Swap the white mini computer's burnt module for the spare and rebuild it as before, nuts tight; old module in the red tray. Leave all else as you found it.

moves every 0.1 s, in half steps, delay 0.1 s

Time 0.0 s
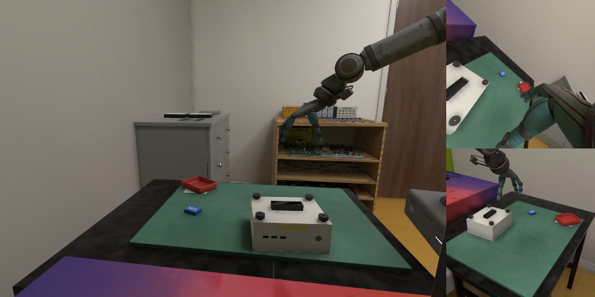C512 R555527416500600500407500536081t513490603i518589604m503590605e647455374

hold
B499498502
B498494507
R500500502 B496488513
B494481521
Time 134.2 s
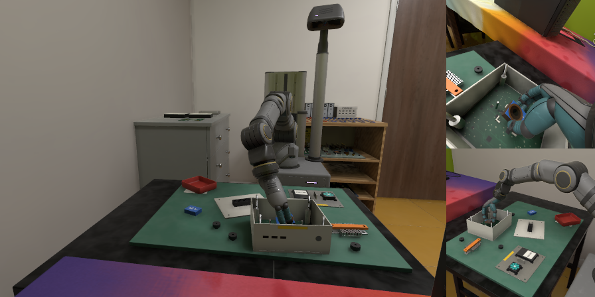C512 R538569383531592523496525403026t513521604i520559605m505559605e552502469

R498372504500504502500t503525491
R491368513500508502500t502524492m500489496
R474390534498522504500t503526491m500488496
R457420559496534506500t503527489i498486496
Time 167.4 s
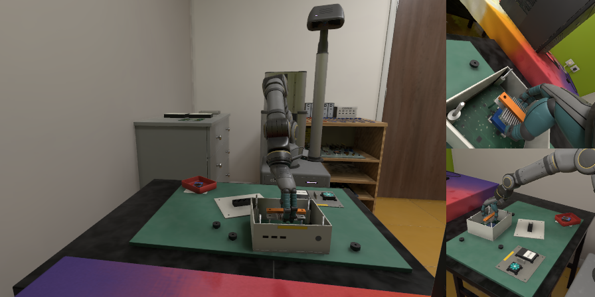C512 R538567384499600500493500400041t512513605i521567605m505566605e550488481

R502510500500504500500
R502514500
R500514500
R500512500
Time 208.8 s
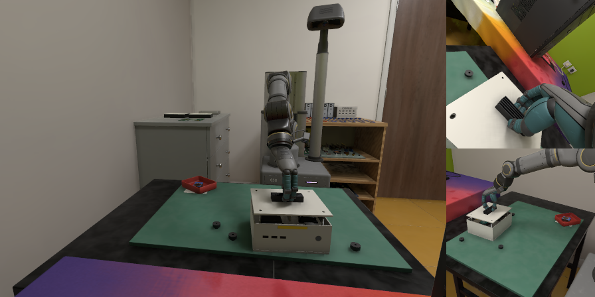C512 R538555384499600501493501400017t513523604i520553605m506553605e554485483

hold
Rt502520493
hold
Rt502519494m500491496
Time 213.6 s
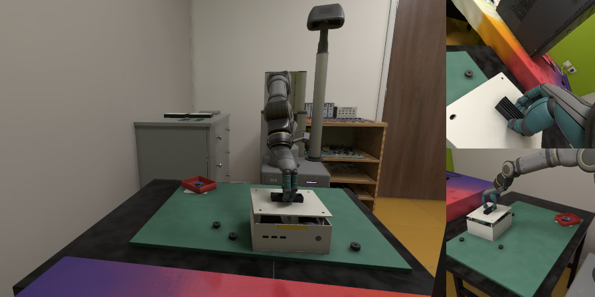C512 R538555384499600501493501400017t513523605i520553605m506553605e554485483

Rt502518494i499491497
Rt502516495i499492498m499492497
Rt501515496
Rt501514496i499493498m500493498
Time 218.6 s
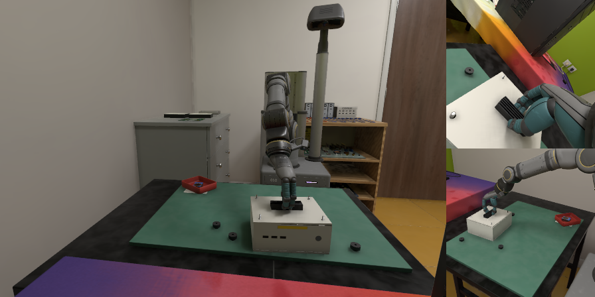C512 R538560384501600499492499400018t513523605i520553605m506553606e553486482

Rt500499500i500501500m500501500
Rt500499500m500501500
Rt500498500i499502500m500502500
Rt500498500i500503500m500502500
Rt500495500i500506500m500507500
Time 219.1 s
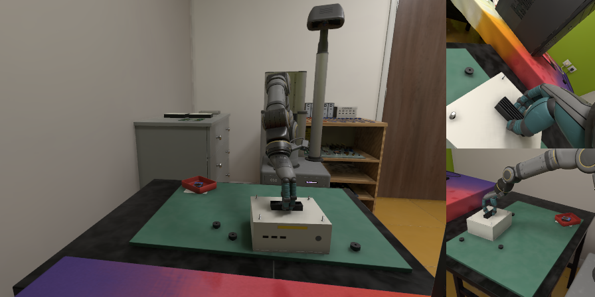C512 R538560383501600499492499400022t513520605i520555605m506555606e553486482

Rt500495500i500507500m500508500
hold
Ri500503500
hold
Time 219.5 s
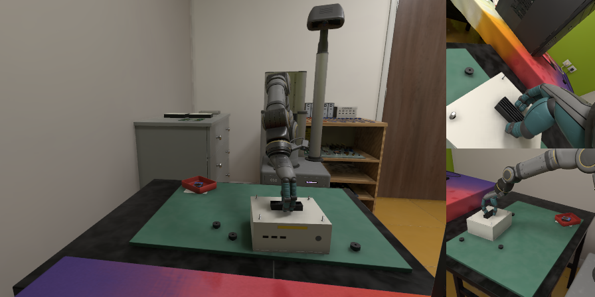C512 R538560383501600499492499400035t513516605i520562605m506563606e553486482

hold
R498488500
R496474500
R484452499
R466440498
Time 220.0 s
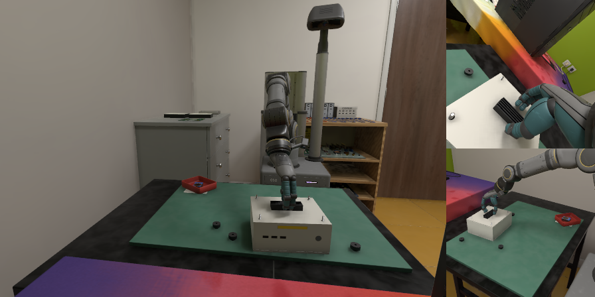C512 R537557383501600499492499400035t513515605i520563605m506563606e553486483

R434446494
R403464492502500500500
R381494489
R373520490
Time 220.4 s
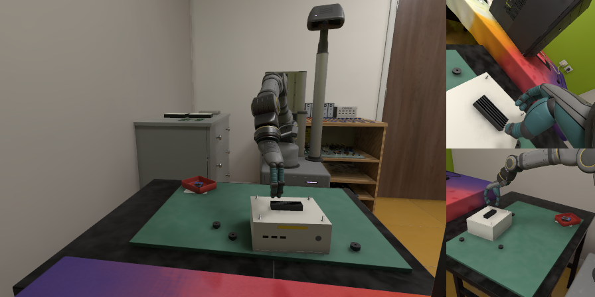C512 R525550382501600499492500400035t513515605i520563605m506563606e549489482

R383552491
R397578492500502502500
R426600494
R450606495
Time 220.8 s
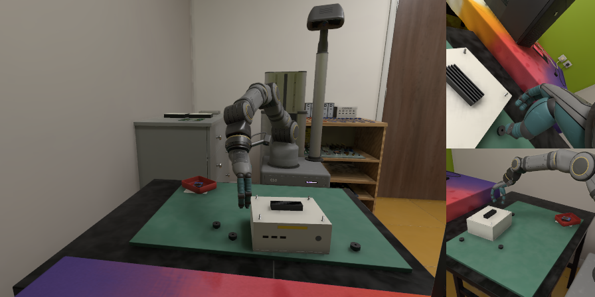C512 R509560381501600500492500400035t513515605i520563605m506563606e540499477

R472592498
R486568499
R494540500
hold
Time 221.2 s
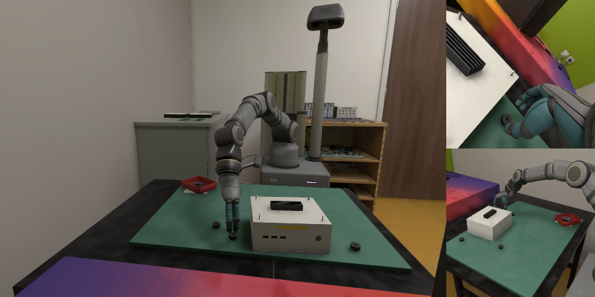C512 R505573381500600500492500400035t513515605i520563605m506563606e537505475

hold
hold
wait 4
R502504500t500502500i500498500m500498500
R502510500
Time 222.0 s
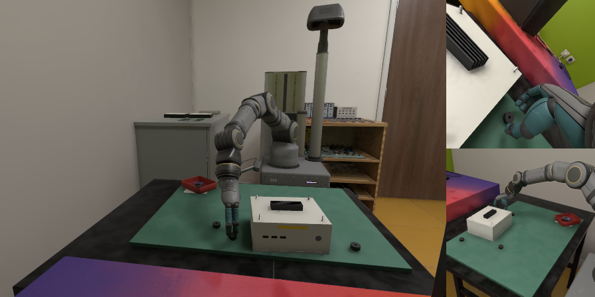C512 R505573381500600500491500400035t513515605i520563605m506563606e537505475

R502520502502500500500
R500526502
R500526502
R500522500
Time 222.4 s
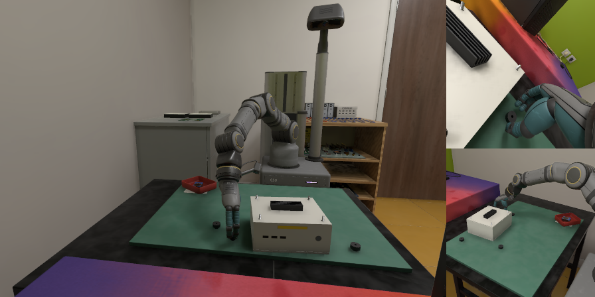C512 R505576381500600501491501400032t513517605i520561605m506562606e537506474

hold
hold
hold
hold
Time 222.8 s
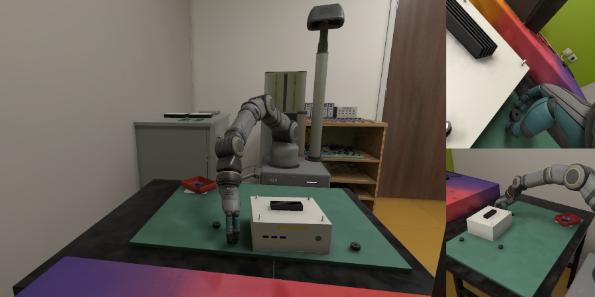C512 R505579381500600501491501400031t513517605i520561605m506562606e536507474

R500500500t500504500i500497500m500496500
R500502500t500506500i500495500m500494500
Rt500506500i500495500m500494500
Rt500506500i500494500m500494500
Rt500503499i500498500m500498499
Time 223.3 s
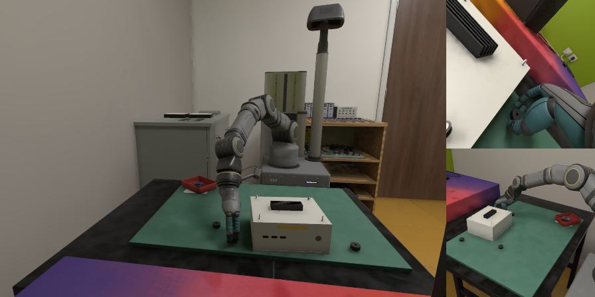C512 R505579381500600501491501400020t513523605i520556606m506556606e536507474

Rt500507498i500496499m499496498
Rt500511497i500495499m499494498
Ri499495498
R500496500m500494498
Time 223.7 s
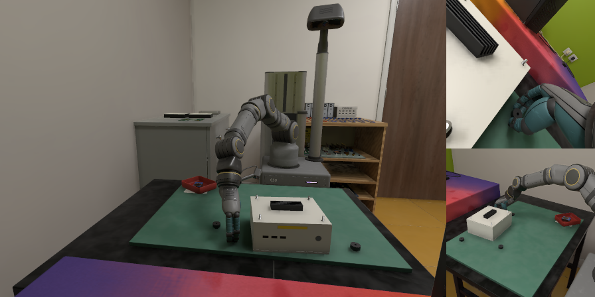C512 R505579381500600501491501400014t513526604i520553605m505554605e536507474

R500486500t500510497i499496499m500493498
R500472500t500507498i500498500m500495498
R502444500500498500500
R504418498500496500500i500497499
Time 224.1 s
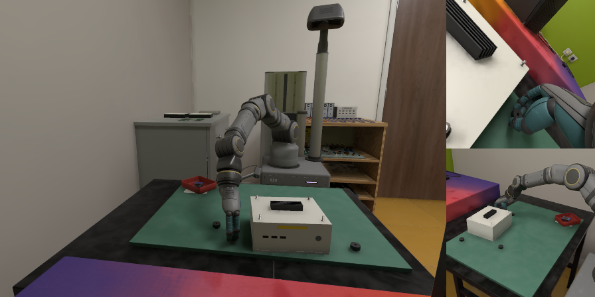C512 R506577381500600501491501400014t513526604i520553605m505553606e537506474

R513392491500494500500
R523382485500492500500
R542388473500492500500
R560408464500490500500
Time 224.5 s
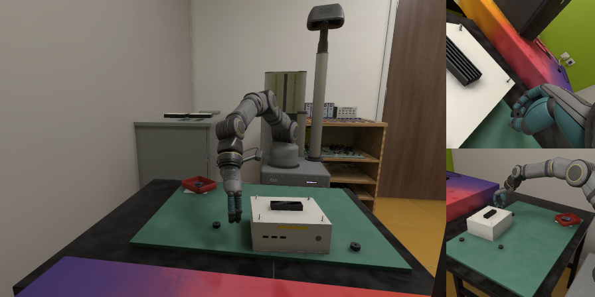C512 R508562379500600501495501400014t513526604i520552605m505553605e540502475

R568444460500492500500
R568482460500492500500
R550512469
R531526480
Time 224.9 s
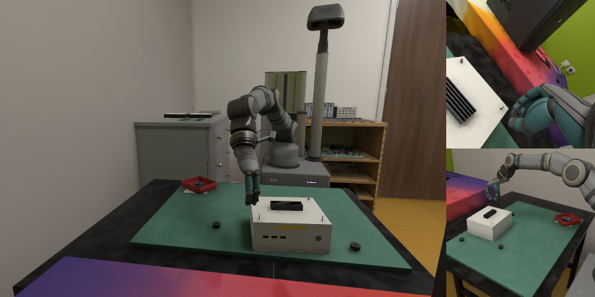C512 R517553373500600501499501400014t513526604i520552605m505553605e544503472

R513524491
hold
hold
hold
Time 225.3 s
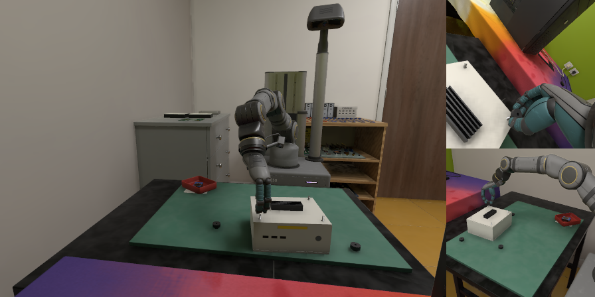C512 R520556372500600501500501400014t513526604i520552605m505553605e545504471

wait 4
R500502502
R500504502498498500500
R498508502
R498512502
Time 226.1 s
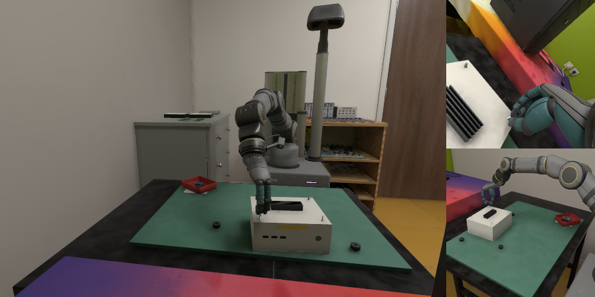C512 R520557372500600500500500400014t513526604i520552605m505553605e544503471

R500512500
R500510500
R500506500
hold
